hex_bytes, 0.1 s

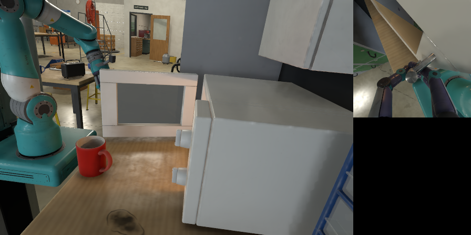R -234 225 778, 45 86 -23, -45 -1 -89, 0, tips 0 -9 122, 10 0 121, -10 8 122. Camera 398, 3 37 93, 100 -8 0

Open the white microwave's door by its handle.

7EA7CE7F37FF7EE7FCFFF80073486680084281B80088E840
